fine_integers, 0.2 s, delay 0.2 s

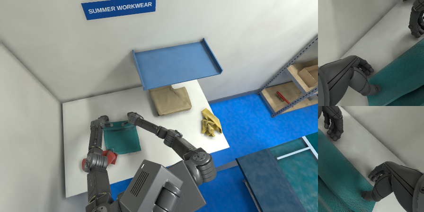R 604 -54 16, -8 8 -99, 98 -15 -9, 36, tips 12 14 105, 18 63 106, 3 63 106, -10 64 102, -23 65 92. L 658 112 15, -10 -4 -99, -95 29 8, 36, tips 12 -15 104, 18 -63 105, 3 -63 105, -10 -64 102, -23 -64 92. Base. Camera 88 32 1214, 39 -25 -88, -45 -89 6
60389,-5354,1555,-23016,-19650,119,3627,1243,1417,10462,1753,6328,10577,322,6280,10575,-1045,6370,10205,-2307,6518,9184,65799,11238,1494,18087,-24393,-392,3576,1242,-1482,10430,1763,-6306,10511,312,-6330,10537,-1049,-6367,10224,-2342,-6390,9157,0,0,0

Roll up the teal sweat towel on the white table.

59505,-5223,1623,-23018,-19662,112,2050,1238,2146,10453,1752,5294,10578,323,5398,10553,-1044,5611,10204,-2313,5816,9186,64948,11565,1592,18085,-24390,-366,2339,1263,-2116,10413,1761,-5669,10509,332,-5573,10540,-1047,-5608,10222,-2344,-5657,9155,6,-1,0
